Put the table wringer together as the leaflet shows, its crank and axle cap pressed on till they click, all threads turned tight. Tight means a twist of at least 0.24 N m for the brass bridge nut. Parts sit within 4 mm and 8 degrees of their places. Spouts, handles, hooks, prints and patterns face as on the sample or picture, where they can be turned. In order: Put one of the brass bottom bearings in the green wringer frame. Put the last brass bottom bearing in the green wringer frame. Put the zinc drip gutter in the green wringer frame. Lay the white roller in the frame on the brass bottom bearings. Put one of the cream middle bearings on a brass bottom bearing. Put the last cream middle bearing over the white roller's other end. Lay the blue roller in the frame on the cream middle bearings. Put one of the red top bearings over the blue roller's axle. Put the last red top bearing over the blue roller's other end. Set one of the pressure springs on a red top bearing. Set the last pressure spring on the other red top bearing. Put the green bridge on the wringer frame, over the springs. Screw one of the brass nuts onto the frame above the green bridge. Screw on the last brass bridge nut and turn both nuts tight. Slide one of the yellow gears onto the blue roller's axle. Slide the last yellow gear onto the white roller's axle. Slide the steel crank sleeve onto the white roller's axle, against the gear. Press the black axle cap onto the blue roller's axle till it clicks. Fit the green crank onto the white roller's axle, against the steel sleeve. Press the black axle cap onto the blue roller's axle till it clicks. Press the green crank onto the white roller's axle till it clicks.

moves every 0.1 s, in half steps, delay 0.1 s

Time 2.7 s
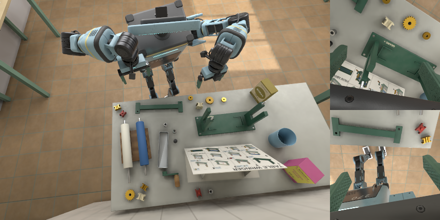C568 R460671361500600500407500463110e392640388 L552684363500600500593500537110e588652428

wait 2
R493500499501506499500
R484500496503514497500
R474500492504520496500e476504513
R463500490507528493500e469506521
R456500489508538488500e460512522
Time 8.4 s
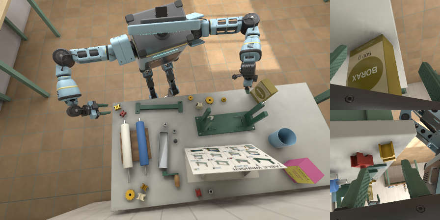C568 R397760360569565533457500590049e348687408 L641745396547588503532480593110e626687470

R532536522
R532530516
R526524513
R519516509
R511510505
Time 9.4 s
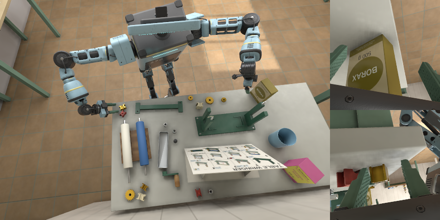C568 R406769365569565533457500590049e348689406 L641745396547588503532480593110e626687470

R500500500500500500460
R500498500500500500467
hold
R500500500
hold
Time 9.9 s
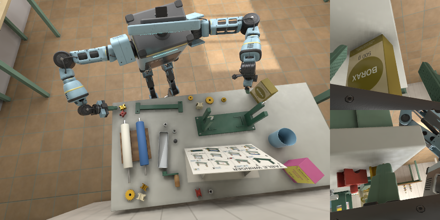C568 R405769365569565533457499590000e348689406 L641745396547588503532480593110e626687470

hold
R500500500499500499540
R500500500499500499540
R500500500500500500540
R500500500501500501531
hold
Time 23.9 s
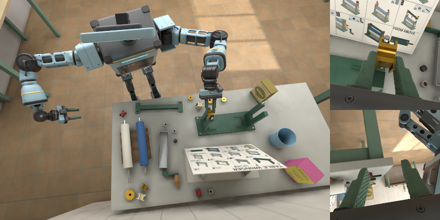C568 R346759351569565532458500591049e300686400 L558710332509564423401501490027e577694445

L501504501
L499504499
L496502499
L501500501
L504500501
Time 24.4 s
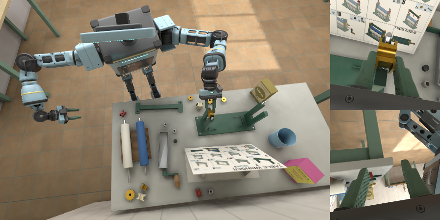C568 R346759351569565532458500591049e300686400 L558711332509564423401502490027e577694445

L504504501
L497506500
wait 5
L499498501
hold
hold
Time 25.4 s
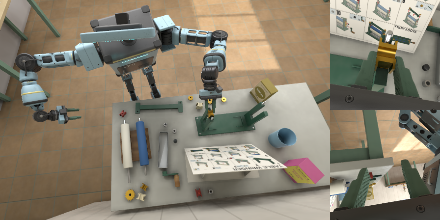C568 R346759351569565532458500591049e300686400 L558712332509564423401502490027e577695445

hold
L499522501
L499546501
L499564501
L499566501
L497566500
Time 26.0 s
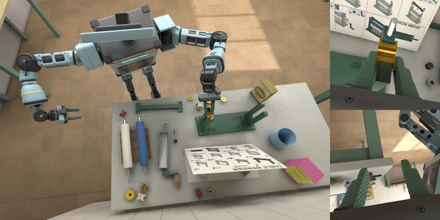C568 R346759351569565532458500591049e300686400 L558722332509563423401502490027e577700447

L497566500
L497568500e502518504
L496568502
L496560502
L496554502
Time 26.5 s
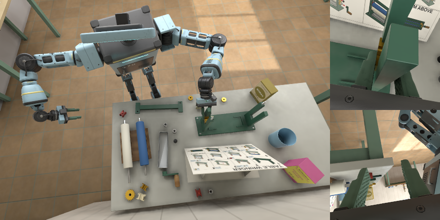C568 R346759351569565532458500591049e300686400 L558740332510563423401502489027e578706447

L496540502
L496524502
hold
L496502502
hold
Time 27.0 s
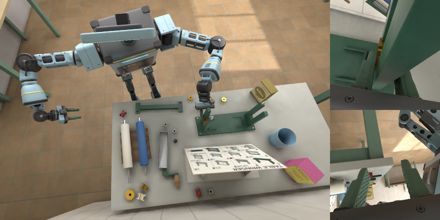C568 R346759351569565532458500591049e300686400 L559747332510563423401502489026e577708447

hold
L496500502501502501510
hold
hold
hold
L502490510
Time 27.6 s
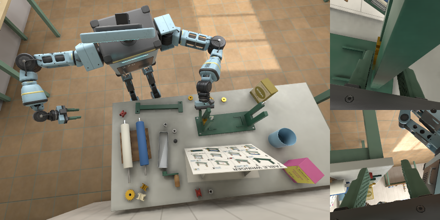C568 R346759351569565532458500591049e300686400 L558747332509564424400502490036e577708447

L498474528
L493458548
L492450561
L493454560511504491500
L497466550532510478500e500460503
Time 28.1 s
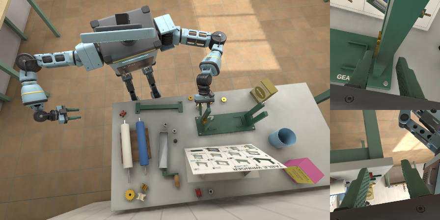C568 R346759351569565532458500591049e300686400 L557738343509564424401503490036e579704458

L494476544546516469500
L487484546553520467500
L483492550554522472500
L482490551554524474500
L485490551555526477500
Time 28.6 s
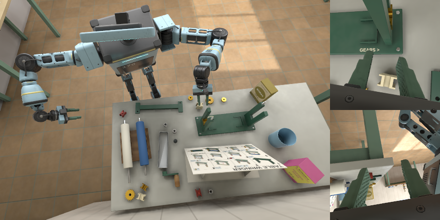C568 R346759351569565532458500591049e300686400 L554733356519587454405528514036e577694449

L486488550553526481500
L488488541545520487500
L491490527532514492500
L496494516518508495500
L499498507507504498500
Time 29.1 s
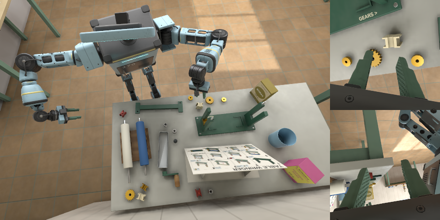C568 R346759351569565532458500591049e300686400 L550730367525596486414529543036e575689441

hold
L500500500
hold
B500500498
B501501492
B502501483
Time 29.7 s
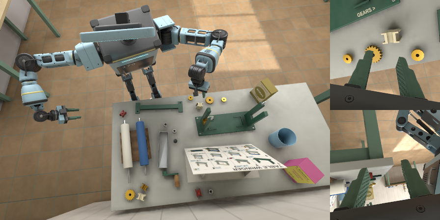C568 R346759351569565532458500591049e299686401 L550729367525596487415528544036e575689439

B502500473
B502500464
B503500456
B504500449
B505501442
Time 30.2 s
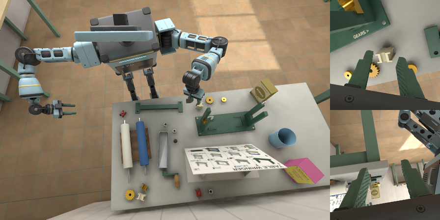C568 R333759362573565523470500595049e293686419 L538729352524596484421528555036e571689417

B505501436
B506500430
B506500426
B506501422
B506501420
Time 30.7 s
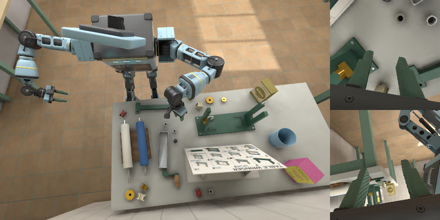C568 R313759388576565503496500600049e289686455 L508729325519596479438528573036e556689379

B506500420
B506500419
B506501421
B507501421
B506500424
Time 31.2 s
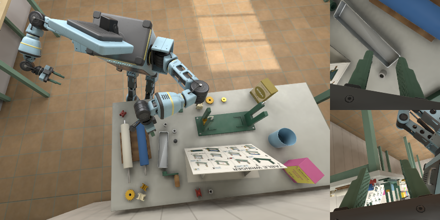C568 R299759424574564480526500597049e296686495 L466729305512596474463528588036e528689342

B506500428
B505501433
B505501439
L501500499500500500500 B504500447
L500500500 B504500454
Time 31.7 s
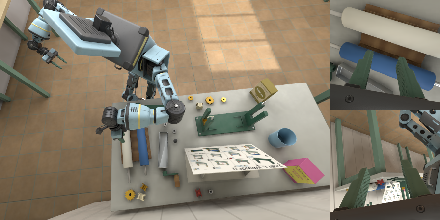C568 R295759456566565462549500587049e310686524 L427729299505596472487528595036e498689320

B503500461
B502500469
B501500479
B501501488
hold
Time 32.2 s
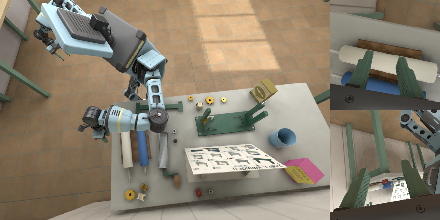C568 R297759471561565454559500580049e318686535 L409729300501596472498528596036e484689313

hold
hold
hold
L516510477498504490513
L535522451497510480500
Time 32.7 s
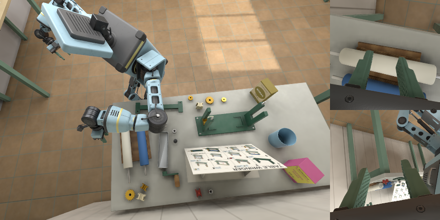C568 R297759471561565454560500580049e318686535 L409729299502596471499529596039e484689313

L549528433496514472500
L556528423495514468500
L558528418495516465500
L558528418498516465500
L554530416498514465500e489502498
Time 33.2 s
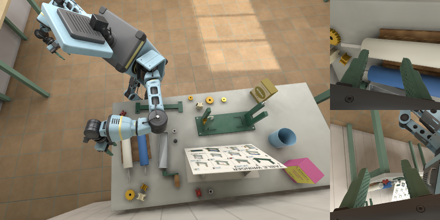C568 R297759471561565454560500580049e318686535 L423737279525591466520529593049e485692312

L551532416498514465500e481502496
L551532416500514465500e477510495
L551538419502514463500e470514494
L551542422503514465500e467516494
L552546425503512465500e466520495
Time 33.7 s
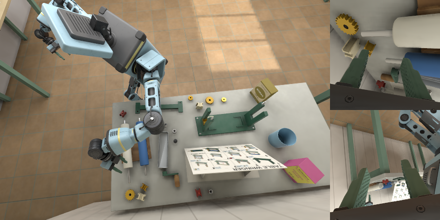C568 R297759471561565454560500580049e318686535 L437746257549579463540518590049e478695311

L550546432505510466500
L546542442505510469500
L537534461504508476500
L526526478502506483500
L514512491
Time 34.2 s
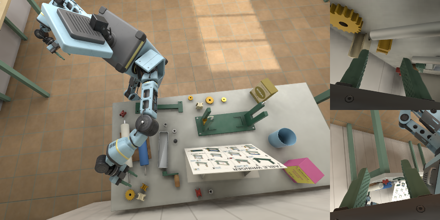C568 R297759471561565454560500580049e318686535 L450757242566564461550501587049e470701311

hold
L500500500
hold
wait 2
L500502500
hold
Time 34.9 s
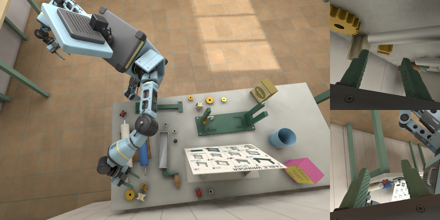C568 R297759471561565454560500580049e318686535 L451758241567563461550500586049e470701310

L499502501
hold
hold
hold
L514508491500500500495
L528516482
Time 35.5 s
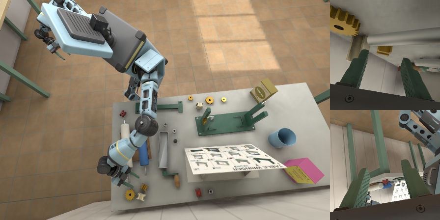C568 R297759471561565454560500580049e318686535 L451758241567563461551500586049e471702310

L536526479500498500500
L536530479
L532528483
L524520487
L515514492500500500500
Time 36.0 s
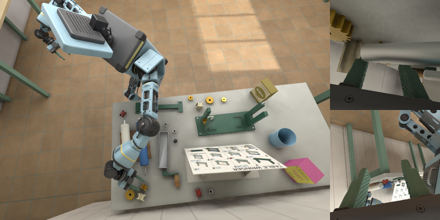C568 R297759471561565454560500580049e318686535 L460765236568563461550500587044e473706311

L510510495
hold
L501500499
L500500500500500500460
L500500500500500500460
L500500500500500500460
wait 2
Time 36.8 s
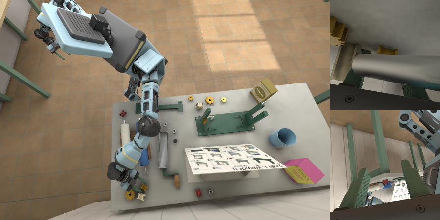C568 R297759471561565454560500580049e318686535 L462767235568563461550500587044e473707311

hold
L499500499500500500467
hold
hold
hold
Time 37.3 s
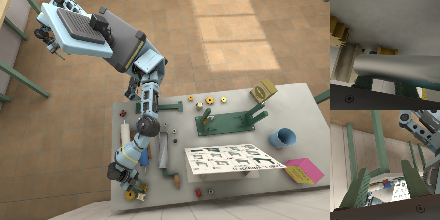C568 R297759471561565454560500580049e318686535 L462767235568563462549500587026e472707311

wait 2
L499480501501500501500
L496458504503500506500
L482440522506500514500
L466436545512498519500
L452436559512498522500
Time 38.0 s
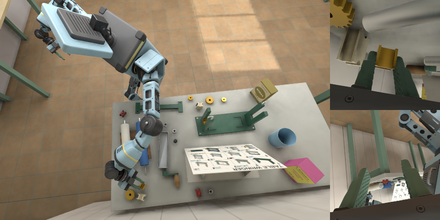C568 R297759471561565454560500580049e318686535 L458756240561571465550500587026e478700311

L447444568513500524500
L444450571513500524500
L441452574515498525500
L439458577515498525500e510474504
L439462580515500522500
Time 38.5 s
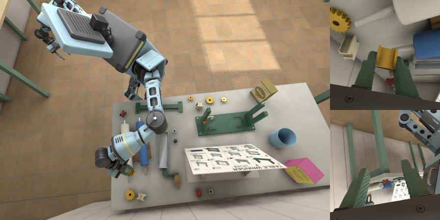C568 R297759471561565454560500580049e318686535 L442743259543587475549501587026e485692312

L436466580515500522500
L436470580515500525500
L434470581515500525500
L437468581515498525500
L434466581515498525500
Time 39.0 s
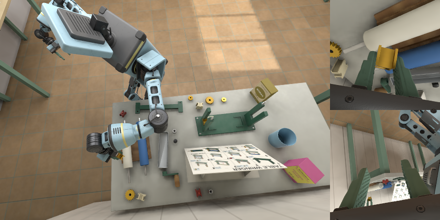C568 R297759471561565454560500580049e318686535 L425734281522597487550501587026e486690313

L436466580515500525500
L439466577515500522500e487488499
L444468568513500521500e487486502
L456474552512500517500e490488502
L471482536507500513500
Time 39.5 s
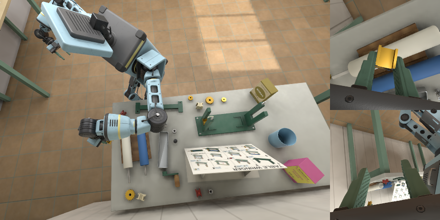C568 R297759471561565454560500580049e318686535 L411725299503600498550500587026e483687313

L486490517
hold
hold
hold
B500500501
L500498500 B500500506
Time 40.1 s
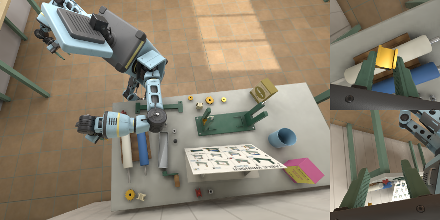C568 R297759471561565454560500580049e318686535 L409724302500600500550500587026e483686313

B500500515
B500500527
B500500537
B500500547
L500500500 B500500556
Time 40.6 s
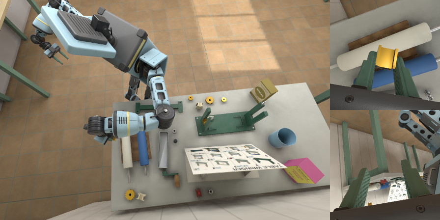C568 R295759456566565462550500587049e309686522 L425724300500600500540500592026e498686320

B500500564
B499500570
B499500574
B500500576
B500500577
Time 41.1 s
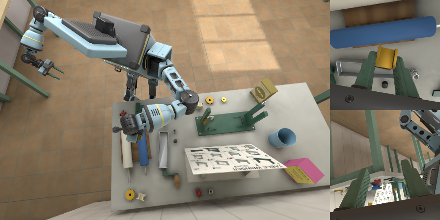C568 R297759420574565480526500597049e293686487 L464724304500600500514500599026e529686342

B500500579
B500500576
B500500572
B500500567
B500500561
